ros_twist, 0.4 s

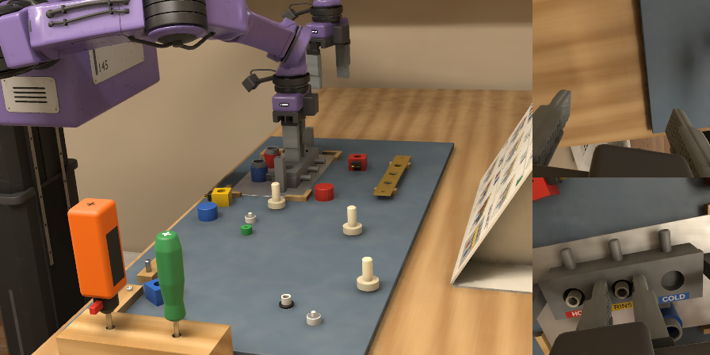R 432 85 57, 0 0 -100, -1 -100 0, 24. L 430 363 136, 0 0 -100, -34 -94 0, 94. Base. Camera 898 -1375 558, -32 89 -34, 95 32 -7

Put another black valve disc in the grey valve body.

right_twist: {linear: {x: 0.001, y: -0.005, z: 0.086}, angular: {x: 0.00, y: 0.00, z: 0.00}}
right_gripper: {position: 0.024}
left_twist: {linear: {x: 0.000, y: 0.000, z: 0.000}, angular: {x: 0.00, y: 0.00, z: 0.00}}
left_gripper: {position: 0.094}
cmd_vel: {linear: {x: 0.000, y: 0.000}, angular: {z: 0.000}}
